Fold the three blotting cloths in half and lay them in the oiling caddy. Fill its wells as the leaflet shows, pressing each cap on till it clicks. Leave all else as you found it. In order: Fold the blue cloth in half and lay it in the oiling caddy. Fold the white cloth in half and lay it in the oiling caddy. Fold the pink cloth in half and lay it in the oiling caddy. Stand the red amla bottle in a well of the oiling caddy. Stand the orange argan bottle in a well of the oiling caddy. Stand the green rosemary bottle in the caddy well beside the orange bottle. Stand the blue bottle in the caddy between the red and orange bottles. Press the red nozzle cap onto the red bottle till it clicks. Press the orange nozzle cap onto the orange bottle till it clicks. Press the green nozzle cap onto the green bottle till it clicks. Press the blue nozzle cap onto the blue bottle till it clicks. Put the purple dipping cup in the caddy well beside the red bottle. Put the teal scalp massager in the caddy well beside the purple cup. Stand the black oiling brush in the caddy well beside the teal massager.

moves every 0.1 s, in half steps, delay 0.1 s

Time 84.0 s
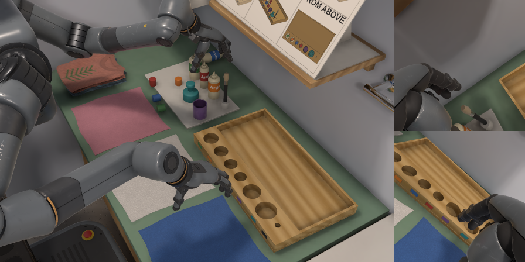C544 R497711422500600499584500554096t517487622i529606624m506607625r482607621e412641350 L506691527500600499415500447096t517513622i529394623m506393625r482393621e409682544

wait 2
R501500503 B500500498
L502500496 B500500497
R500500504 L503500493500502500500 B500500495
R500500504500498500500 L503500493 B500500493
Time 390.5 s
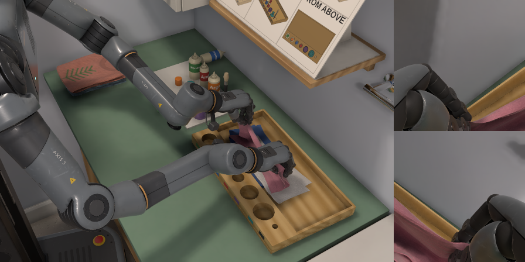C544 R552729458535592518582461542000t515538624i524551625m506550625r487548621e441682392 L531723498535592518418539458000t516461623i524451624m506451623r487453621e425673536

R507508503 L510514506503500499500
R507506503 L512514507
R507508503501500498500 L512512507
R507508503 L511512509
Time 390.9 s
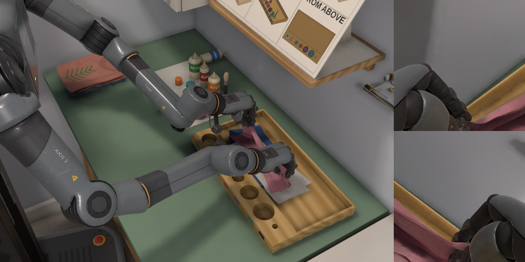C544 R554731459536592518582460542000t515538624i524551625m506550625r487548621e442682394 L534727500536592519418540459000t516461623i524451624m506451623r487453621e427673534

R506508502 L510512508501500498500
R507506503 L510512508
R507508503501500498500 L511512509
R507506503 L512512507
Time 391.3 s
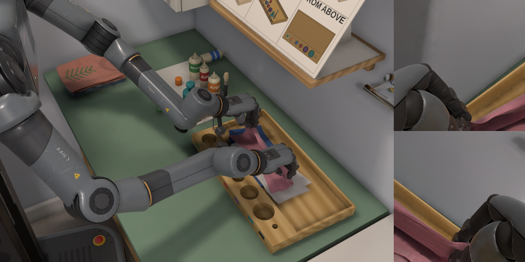C544 R555733460536591519581459542000t515538624i524551625m506550625r487548621e443683397 L537730501536591519419541459000t516461623i524451624m506451623r487453621e428672532

R508506501 L510512506501500498500
R508506501 L510512508
R506508502501500498500 L510514508
R506506502 L511514509501498498500
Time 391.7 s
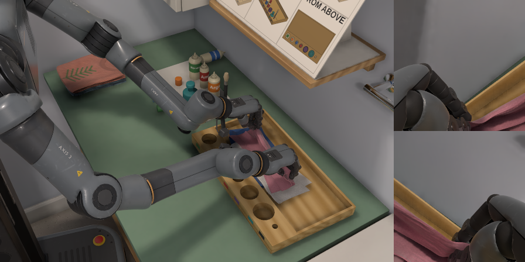C544 R557735461537591519581458542000t515538624i524551625m506550625r487548621e444683399 L540732502537591519419541459000t516461623i524451624m506451623r487453621e429672530

R507506503 L511512509
R508506501 L512512507
R508506501 L511512509
R507506503 L510510508
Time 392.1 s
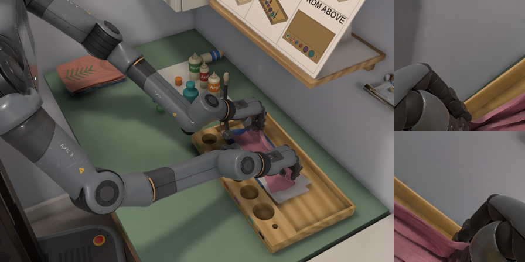C544 R558736461538591519581458541000t515538624i524551625m506550625r487548621e444683402 L542735504538591519419542458000t516461623i524451624m506451623r487453621e430671525

R506506502 L508508508
R504504500 L506506507
L504506506
R503500499
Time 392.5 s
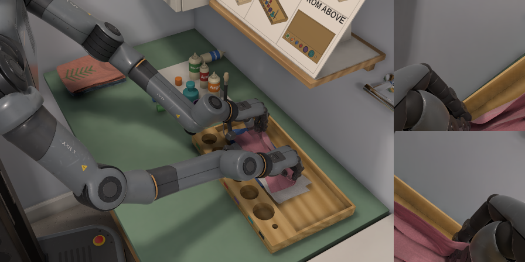C544 R560737462538591519581458541000t515538624i524551625m506550625r487548621e446682404 L544737504538591519419542458000t516461623i524451624m506451623r487453621e431670522

hold
hold
hold
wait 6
L498498504t505466482i498519490m500508496r500498500
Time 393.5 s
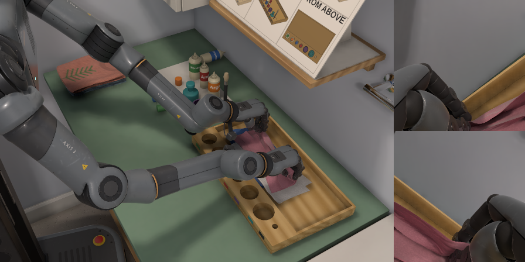C544 R560737462538591519581458541000t515538624i524551625m506550625r487548621e446682405 L545738505538591519419542459000t516461623i524451624m506451623r487453621e432669521

L498496504t502484493i500503498m500495500r499487502
L498494504t500514501i502479502m500477503r497471502
L498490504t500530501i503467501m500467502r497469501
L499486502t501535501i503470500m500471501r498479499
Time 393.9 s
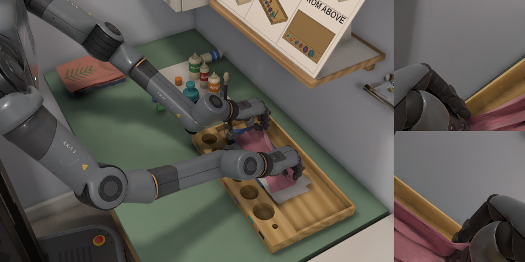C544 R560737462538591519581458541000t515538624i524551625m506550625r487548621e446682405 L544736505538591519420542458007t516463623i525441626m506438625r486434623e432670522

L497482497t500523500i502480499m500483499r499491498
L497478497t500509499i501492499r499493498
L497474497t500501499
L494470498e499496530
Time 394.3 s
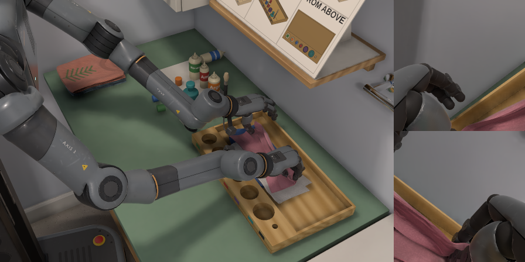C544 R560737462538591519581458541000t515538624i524551625m506550625r487548621e446682405 L544733505538591519420542458060t517492624i527415625m506415625r484419621e431670526

L491472501
L496482500
hold
hold
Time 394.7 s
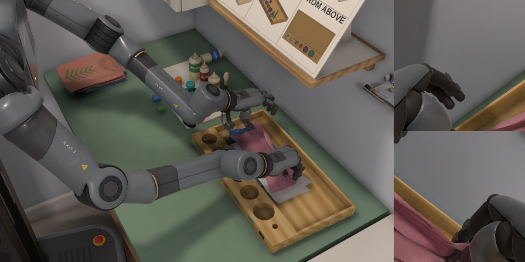C544 R560737462538591519581458541000t515538624i524551625m506550625r487548621e446682404 L543727505538591519419542458060t517491623i527415625m506415625r484415621e431669531

L500500500
hold
hold
hold
R498494499 L497496503
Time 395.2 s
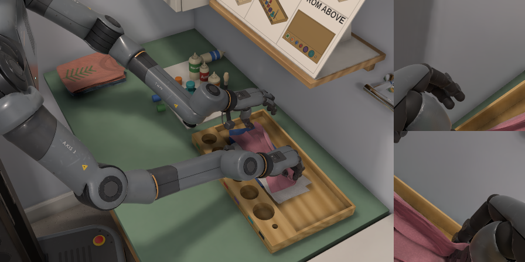C544 R560737462538591519581458541000t515538624i524551625m506550625r487548621e446682404 L543727505538591519419542458060t517491623i527415625m506415625r484415621e431669531

R497488501 L491492505499502502500
R495480502 L487490510498502504500
R492472503 L484486513498500504500
R490466504 L479482515498498504500
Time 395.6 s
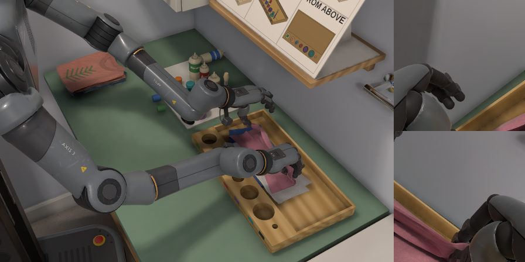C544 R559734462538591519580458542000t515538624i524551625m506550625r487548621e445682403 L541725507536591519418541459060t517492623i527415625m506415625r484415621e429670535

R488462502 L476480516496500505500
R488458502e499492471 L479480515496500505500
R488458502e501490472 L479484515498500506500
R486460503e500492474 L482486512498500506500
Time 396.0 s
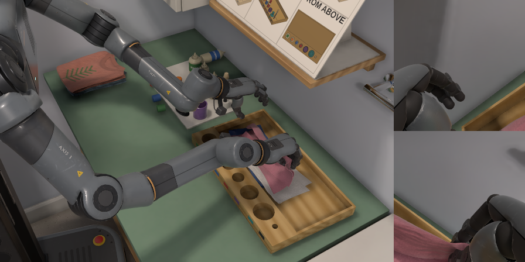C544 R557725463538591519580457541000t515538624i524551625m506550625r487548621e445681397 L536721510533593516417537457060t517492623i527415625m506415625r484415621e426671542

R486460503 L484488513498500506500
R487460501500498500500 L485492511
R485460500500496500500 L485492509498500504500
R483460499499496502500 L488492508
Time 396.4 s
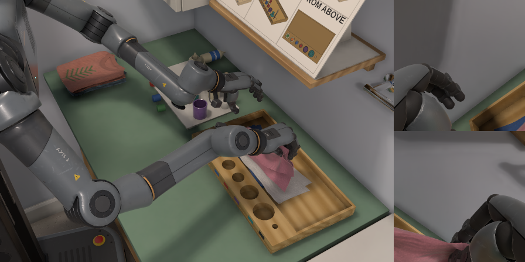C544 R554716463538590520580457542000t515538624i524551625m506550625r487548621e444680392 L532719513530594515416534457060t517492623i527415625m506415625r484415621e423671547

R484460498499496502500 L488494508499500502500
R484460498500496500500 L489496506498500504500
R483460499500496500500 L489496506
R481462499499496502500 L489494506499500502500
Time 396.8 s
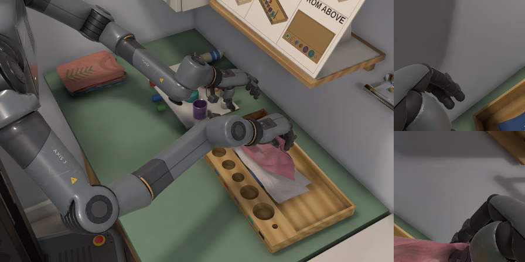C544 R550708463537591520579458545000t515538624i524551625m506550625r487548621e444677385 L530717514528595514415531457060t517492623i527415625m506415625r484415621e421671549

R482462497499496502500 L491494507498500504500
R482462497499494502500 L491494505
R479462498 L490496504499498502500
R479462498500496500500 L490496504498498504500
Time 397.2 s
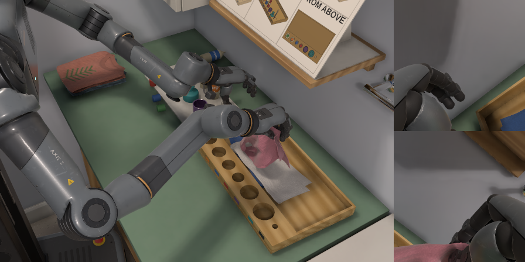C544 R546699463535591521578459548000t515538624i524551625m506550625r487548621e445673380 L527716515526596513415529457060t517492623i527415625m506415625r484415621e420671551

R480464496500496500500 L490496504498500504500
R477464497499494502500 L488496502
R476464496498494504500 L487496501498500504500e497496512
R476464495498494504500 L488494502
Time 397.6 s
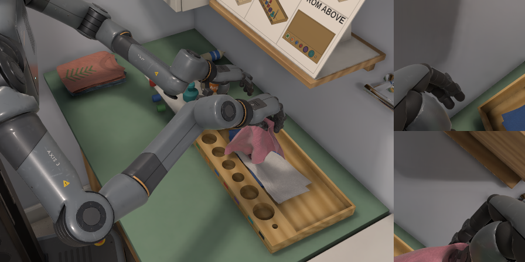C544 R540691462534591522576460551000t515538624i524551625m506550625r487548621e445670375 L525716516524596512414527456060t517492623i527415625m506415625r484415621e418672553

R476464495499492502500e503470471 L488494502499500502500
R474464496499494502500e503470473 L487496499498500504500
R472464495499494502500 L487496499498500504500
R472466495499494502500 L487496499
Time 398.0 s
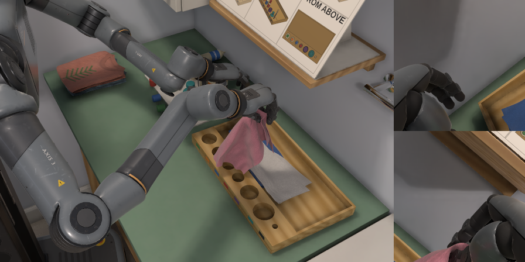C544 R535683461531592523574461555000t515538624i524551625m506550625r487548621e445664369 L522714516521597511414524456060t517492623i527415625m506415625r484415621e418671555

R474466496498494504500 L487496499498500504500
R473468497498494504500 L487496499
R472470499497492501500 L486496498497500503500
R471472501497492501500 L485496500
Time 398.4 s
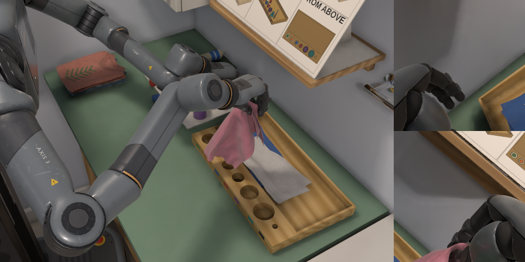C544 R528676461529593523572463559000t515538624i524551625m506550625r487548621e445659364 L519714516520598510413522456060t517492623i527415625m506415625r484415621e416671556

R471472503499494502500 L484496498499500502500
R472474506498494504500 L484496498
R470476509498492504500 L482498497499500502500
R469476513497492501500 L482498497
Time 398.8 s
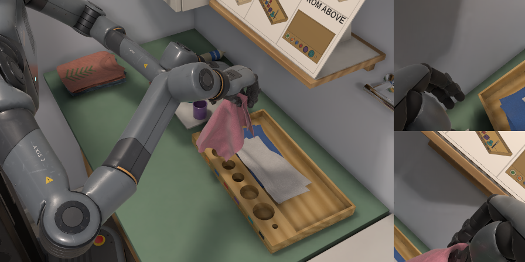C544 R522670461526594523569465563000t515538624i524551625m506550625r487548621e445654361 L515713515518598509413521455060t517492623i527415625m506415625r484415621e414672557

R466478514497494503500 L480498496499500502500
R465480516498494504500 L480498496498500504500
R466480519499492502500 L479498493
R469484518499494502500 L482498492
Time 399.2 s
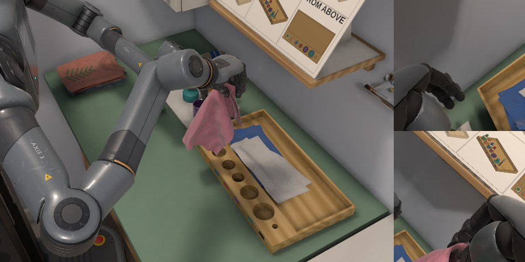C544 R515666464524594523567467567000t515538624i524551625m506550625r487548621e446651360 L511712515517598508413519455060t517492623i527415625m506415625r484415621e412673558

R474486515497496503500 L485498494499500502500
R479490513497496501500 L488500497
R487494510499496502500 L492500499
R494498504
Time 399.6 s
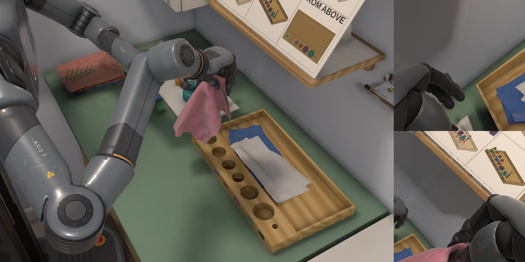C544 R509663468522595523565469570000t515538624i524551625m506550625r487548621e447650361 L508712514516598508412518455060t517492623i527415625m506415625r484415621e410674559

R497498501
hold
hold
R500500500
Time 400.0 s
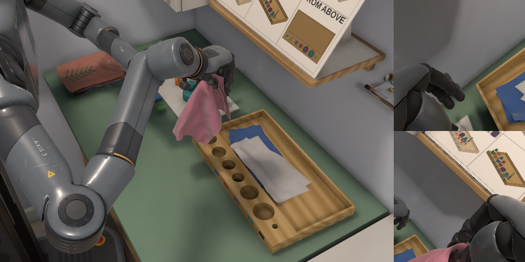C544 R508663468521595523564469570000t515538624i524551625m506550625r487548621e448650361 L507712514516598508412517455060t517492623i527415625m506415625r484415621e410674559

hold
hold
hold
hold
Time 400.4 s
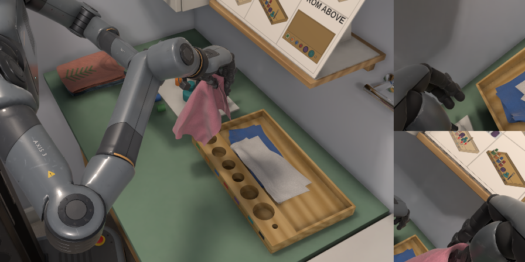C544 R508663468521595523564469570000t515538624i524551625m506550625r487548621e447650361 L507712514516598508412517455060t517492623i527415625m506415625r484415621e410674559

hold
hold
hold
hold
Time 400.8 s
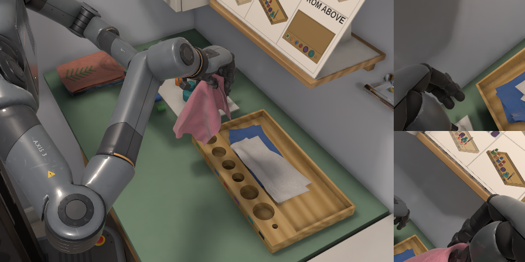C544 R508663468521595523564469570000t515538624i524551625m506550625r487548621e447650361 L507712514516598508412517455060t517492623i527415625m506415625r484415621e410674559

hold
hold
hold
hold
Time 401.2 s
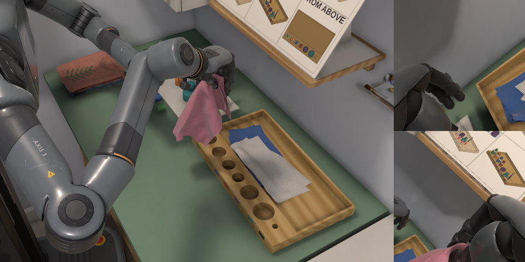C544 R508663468521595523564469570000t515538624i524551625m506550625r487548621e447650361 L507712514516598508412517455060t517492623i527415625m506415625r484415621e410674559

hold
hold
hold
hold
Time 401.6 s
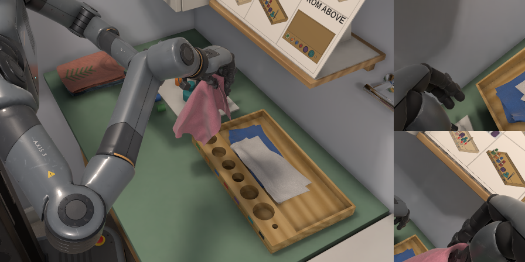C544 R508663468521595523564469570000t515538624i524551625m506550625r487548621e447650361 L507712514516598508412517455060t517492623i527415625m506415625r484415621e410674559

hold
hold
hold
hold
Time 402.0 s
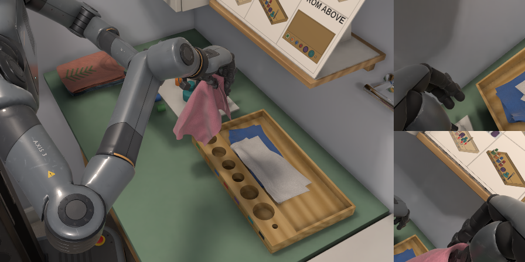C544 R508663468521595523564469570000t515538624i524551625m506550625r487548621e447650361 L507712514516598508412517455060t517492623i527415625m506415625r484415621e410674559

hold
hold
L498498499
L492498503498500499500
L484496507495498496500e482498517
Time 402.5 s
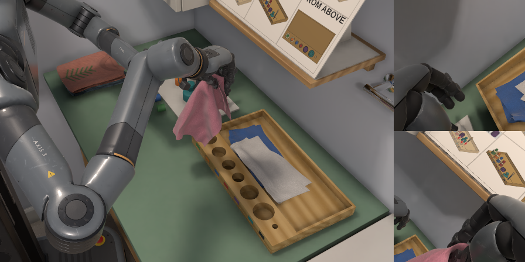C544 R508663468521595523564469570000t515538624i524551625m506550625r487548621e447650361 L507712513516598508412517455060t517492623i527415625m506415625r484415621e410674559

L473496508490496492500
L463496511489496491500
L455494514486496488500
L451494514482494486500
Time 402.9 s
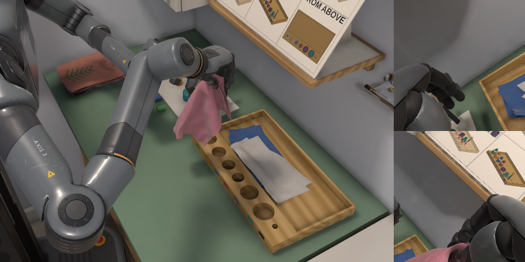C544 R508663468521595523564469570000t515538624i524551625m506550625r487548621e447650361 L501711516522598501415519451060t517492623i527415625m506415625r484415621e403674563

L448496511482494486500
L450498505483494484500e433500520
L452498500483494484500
L454500496480494485500
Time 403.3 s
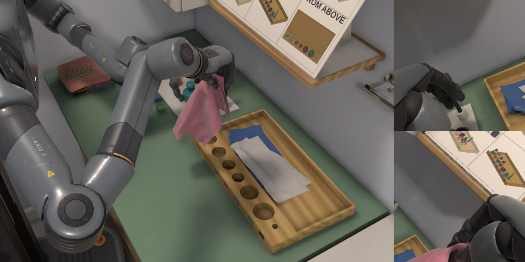C544 R508663469521595523564469570000t515538624i524551625m506550625r487548621e447650361 L490710517533594489420522444060t517492623i527415625m506415625r484415621e388675568

L454504492477494482500
L453506489476492479500
L453508487474490479500
L453510487472492478500e427500489
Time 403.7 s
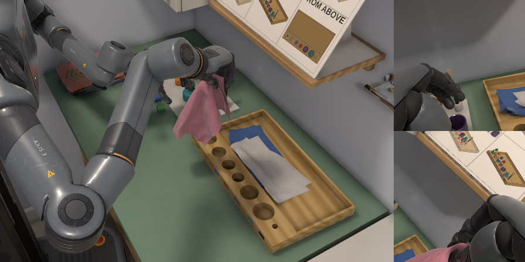C544 R508663468521595523564469570000t515538624i524551625m506550625r487548621e447650361 L482710515545586477425522437060t517492623i527415625m506415625r484415621e372676569

L452510485472492478500e427498487
L453512483472492478500e430500480
L456512482472490478500e435500473
L458514481472490478500
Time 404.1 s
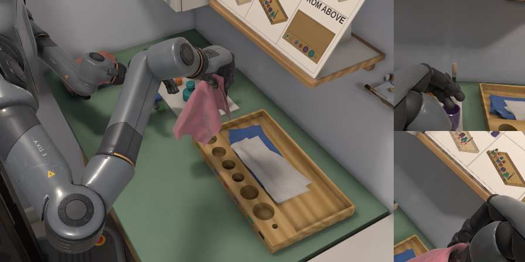C544 R508663469521595523564469570000t515538624i524551625m506550625r487548621e447650361 L470711512562569463435519427060t517492623i527415625m506415625r484415621e356676566

L464514477472492478500
L469516474472492478500
L476514469472492478500e469512459
L484510470479494483500e439522406
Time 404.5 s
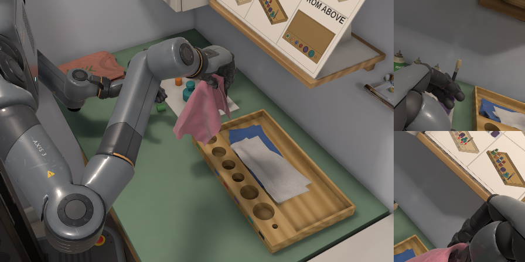C544 R508663468521595523564469570000t515538624i524551625m506550625r487548621e447650361 L463713506575548455443513419060t517492623i527415625m506415625r484415621e345677559

L493506486e442516409
L494504498e475504461
hold
L503502503498500499500
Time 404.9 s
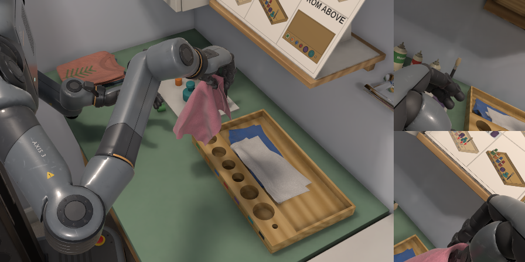C544 R508663468521595523564469570000t515538624i524551625m506550625r487548621e447650361 L462714503579541454446511417060t517492623i527415625m506415625r484415621e335680544

hold
hold
L498498499
hold
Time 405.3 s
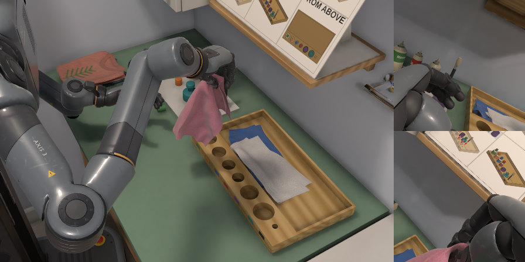C544 R508663468521595523564469570000t515538624i524551625m506550625r487548621e447650361 L462714503579541454446511417060t517492623i527415625m506415625r484415621e336680544

hold
hold
hold
hold
